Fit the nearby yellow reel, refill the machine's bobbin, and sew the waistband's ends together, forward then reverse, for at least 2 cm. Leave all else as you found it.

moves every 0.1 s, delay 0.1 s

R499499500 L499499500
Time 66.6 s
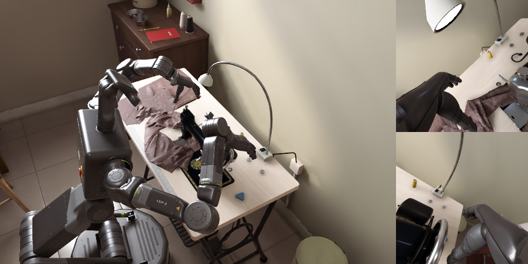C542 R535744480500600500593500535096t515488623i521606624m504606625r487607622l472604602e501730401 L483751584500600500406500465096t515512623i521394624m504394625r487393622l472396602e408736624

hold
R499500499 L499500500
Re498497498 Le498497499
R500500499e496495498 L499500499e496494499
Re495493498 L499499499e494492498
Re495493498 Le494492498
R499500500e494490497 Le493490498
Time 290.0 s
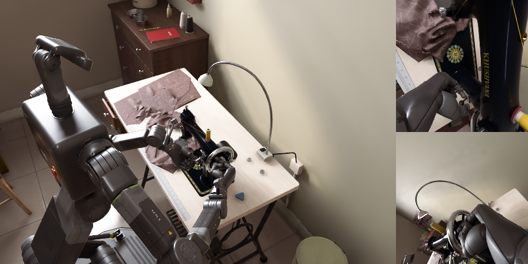C542 R517747477458501591591500542000t521544580i517549625m506544575r490540566l478538560e485719360 L499770495588520458502408461007t515473624i518446621m506457574r490460566l479461560e385763515

R509499483 L492519496i497489503e490504498
R504499492 L493523497e490503499
L495525498t496495499i499496501e492503498
L497524499t496494499e494502497
R500499501 L499524500t495493499e496502497
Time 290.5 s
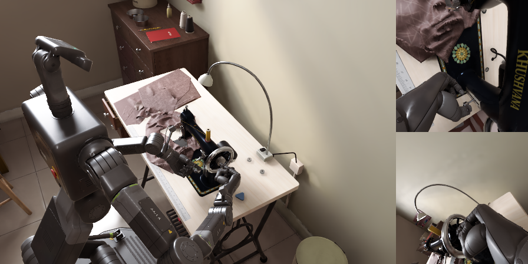C542 R521747471458501591591500542000t521544580i517547624m506544575r490540566l478538560e486714358 L497781493589520458502408461018t517478625i515434625m506457574r490460566l479461560e380764514

L500522501t495492499e498501498
L500519501t496491498
L499512501t497491498
L499507501t497490498
hold
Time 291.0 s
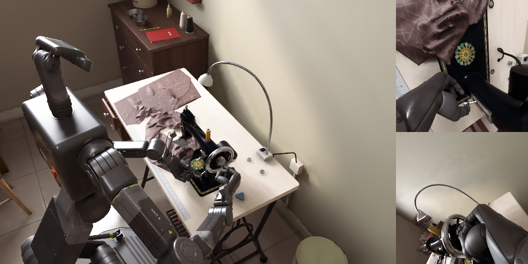C542 R521747471458501591591500542000t521544580i517547624m506544575r490540566l478538560e486714357 L498787493589520458502408461016t514476625i515434625m506457574r490460566l479461560e379765513

Lt498490498
hold
Lt500491498
Lt500491498
R501500502
hold
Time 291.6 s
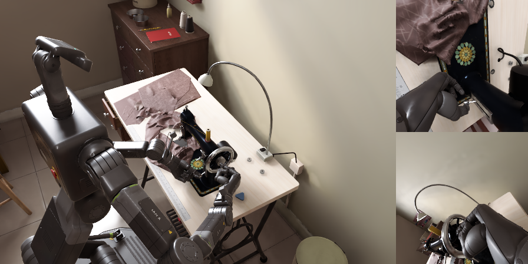C542 R521747471458501591591500542000t521544580i517547624m506544575r490540566l478538560e486714357 L498787493589520458502408461014t513474624i515434625m506457574r490460566l479461560e379765513

Lt501491498
R500499501
hold
hold
L494496502t501496500i500501500
L488489503t502493499i501505499m500500499r500500499l500500499
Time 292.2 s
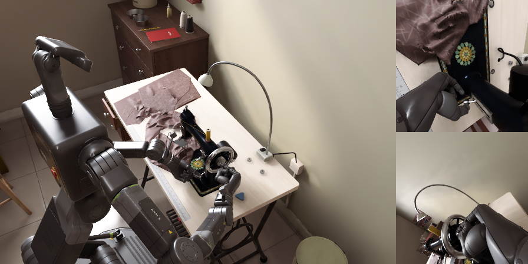C542 R521747471458500591591500542000t521544580i517547624m506544575r490540566l478538560e486714358 L497787493588520458502408461013t514473624i515434625m506457574r490460566l479461560e379765513

L477483507t502490497i502510497m500500497r500500497l501500497
L468479513t502489497i502513497m500500497e474501513
L461478521t500505501i499497501m500500501r500500501l500500501e467499520
L458478528l500500502e463499516
L457479533502502499500e460498515
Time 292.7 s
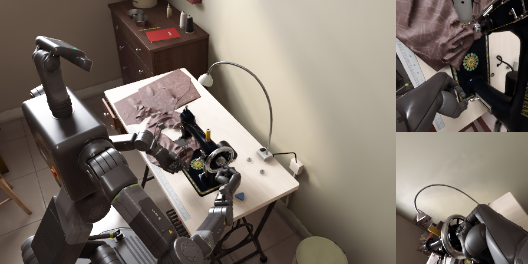C542 R521747471458501591591500542000t521544580i517547624m506544575r490540566l478538560e486714358 L483778499588521458503408461001t516465623i516441624m506457573r490460565l479461559e369765518

L460481536505505498500e461493523
L468485538508509496500e465485536
L476489539511512495500
L483493537512514494500
L487495534513515494500
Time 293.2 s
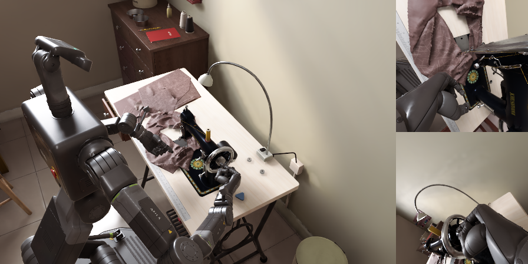C542 R521747471458501591591500542000t521544580i517547624m506544575r490540566l478538560e486714358 L466770517583522449492414449010t515471624i515436625m506456574r490460566l479461560e350760532

L490496531513514494500
L491496529513514494500
L492498526512514495500
L494498525513514495500
L497499522513514494500
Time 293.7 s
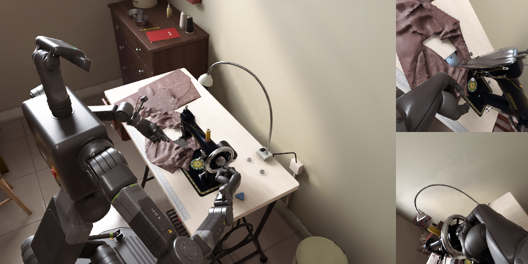C542 R521747471458501591591500542000t521544580i517547624m506544575r490540566l478538560e486714358 L460769531571528435469429436010t515471624i515436625m506456574r490460566l479461560e341747549

L499499519513514494500
L500499517513514495500
L501499516513514495500
L501499515513514494500
L501499515513514494500
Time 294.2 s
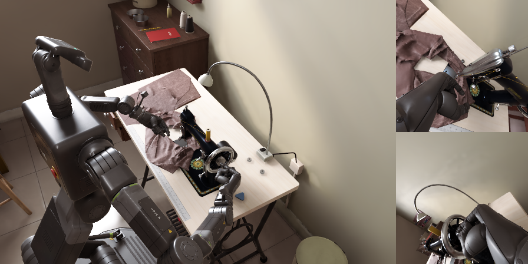C542 R521747471458501591591500542000t521544580i517547624m506544575r490540566l478538560e486714358 L460769540556538427447449433010t515471624i515436625m506456574r490460566l479461560e340738559

L500499516513514494500
L500499515513514495500
L501499515513514495500
L501499514513514494500
L501499514513514494500
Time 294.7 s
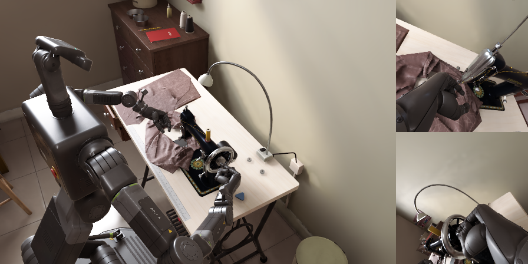C542 R521747471458501591591500542000t521544580i517547624m506544575r490540566l478538560e486714358 L460769548541551425425472440010t515471624i515436625m506456574r490460566l479461560e343732564

L500500514513514494500
L501499515513514494500
L502500515513514494500
L507502515511514494500
L513506515508513493500
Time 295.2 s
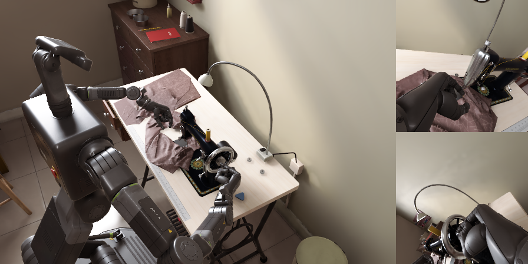C542 R521747471458501591591500542000t521544580i517547624m506544575r490540566l478538560e486714358 L460770555529564429410492457010t515471624i515436625m506456574r490460566l479461560e348732565

L524512515501509492500
L533516514493504492500
L540521511487501493500
L542521510485499493500
L538520508486499494500
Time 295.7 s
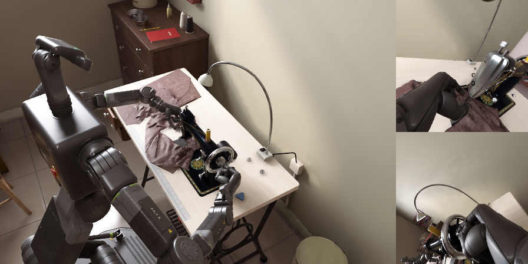C542 R521747472458501591591500542000t521544580i517547624m506544575r490540566l478538560e486714358 L475776561530553420406500465010t515471624i515436625m506456574r490460566l479461560e366740560

L531517506488498496500
L526514503491498497500
L522510494493499498500
L520506486496499499500
L514503483
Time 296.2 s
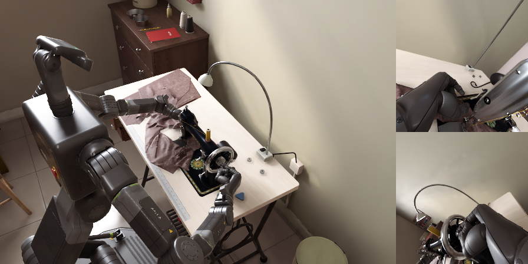C542 R521747471458501591591500542000t521544580i517547624m506544575r490540566l478538560e486714358 L492783560534535413407500464010t515471624i515436625m506456574r490460566l479461560e396739551

L510501485500499500500
L506497493500498500500
L506493501500497500500t500499500
L506490506500495500500
L507488507500493499500t502494499
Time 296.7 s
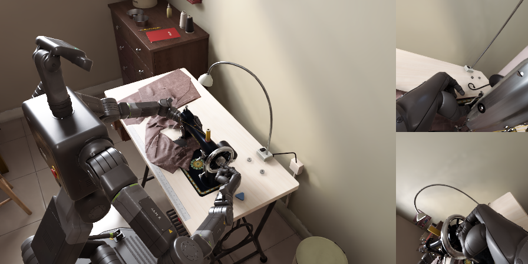C542 R521747471458501591591500542000t521544580i517547624m506544575r490540566l478538560e486714358 L496782556537535414408500461015t512477625i515436625m506456574r490460566l479461560e396741549

L507487507500490499500t504492499e483505504
L507486507499488500500t506489499
L506484508499486500500t508488499
L505484507500486499500t509487498
L505484506500488499500t510487498
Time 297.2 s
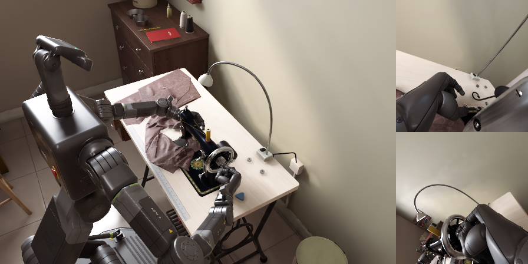C542 R521747471458501591591500542000t521544580i517547624m506544575r490540566l478538560e486714358 L500778559552535422417500444014t509475625i515436625m506456574r490460566l479461560e388744550

L504485505499491499500t511488498
L502489503499494499500t512489498
Lt512492498
Lt502501500
Lt500505501
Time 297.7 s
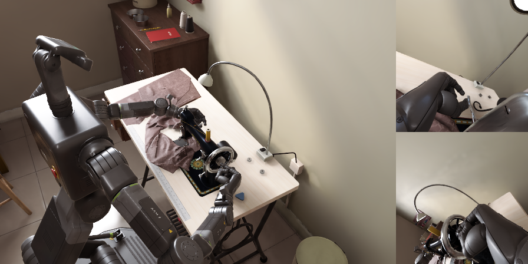C542 R521747471458501591591500542000t521544580i517547624m506544575r490540566l478538560e486714358 L502774561561534429424501435001t520462622i515436625m506456574r490460566l479461560e383746551

Lt498507502
R499499497 L496501504t498513501i500494500
R499498492 L492502511t498519501i500489500
R499498487 L486502519501501501500t498515500
R499498483 L481501524503503502500t498506500
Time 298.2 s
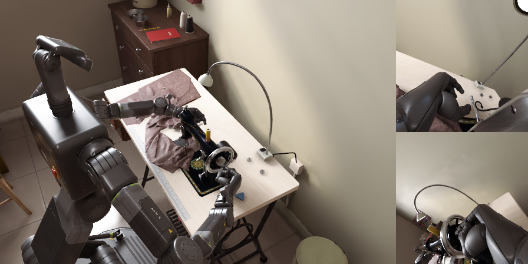C542 R521747468458501591591500542000t521544580i517547624m506544575r490540566l478538560e486711356 L499775565560535428423500436025t517482624i515427625m506456574r490460566l479461560e382745552

R500499481 L478497523507506504500
R500499480 L476493517510510506500
R500499481 L476491511513512507500
R500498484 L476490508514513508500
R500498489 L476490507514513508500
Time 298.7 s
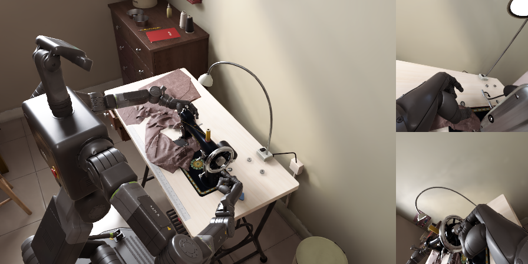C542 R522747459458501591591500542000t521544580i517547624m506544575r490540566l478538560e486704353 L487773573544553428414502449026t516482624i515425625m506456574r490460566l479461560e376738560

L476489508513513508500
L479491507512512507500e492480516
L484493506509509506500
L489495504506506503500
hold
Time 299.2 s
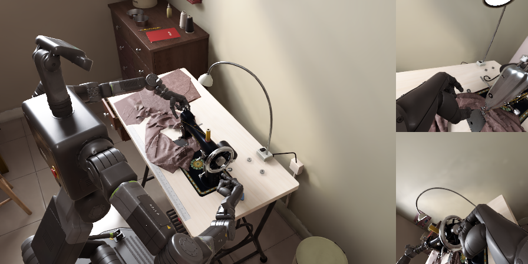C542 R522747458458501591591500542000t521544580i517547624m506544575r490540566l478538560e486703353 L477769576525570433406500465026t516482624i515425625m506456574r490460566l479461560e373730567

hold
L500499500500500500500
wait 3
R498499499
hold
hold
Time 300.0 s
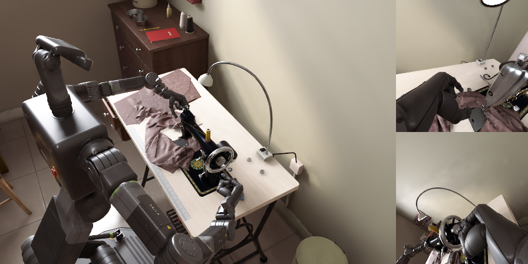C542 R522747457458501591591500542000t521544580i517547624m506544575r490540566l478538560e486702353 L477769576524571433406500466026t516482624i515425625m506456574r490460566l479461560e373730567

hold
hold
hold
hold
hold
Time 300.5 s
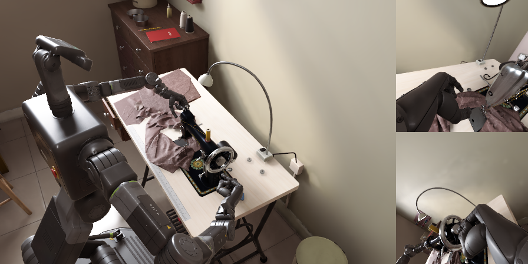C542 R522747457458501591591500542000t521544580i517547624m506544575r490540566l478538560e486702353 L477769576524571433406500466026t516482624i515425625m506456574r490460566l479461560e373730567

hold
hold
hold
hold
hold
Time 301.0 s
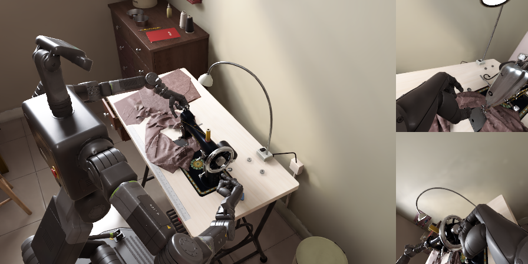C542 R522747457458501591591500542000t521544580i517547624m506544575r490540566l478538560e486702353 L477769576524571433406500466026t516482624i515425625m506456574r490460566l479461560e373730567

done
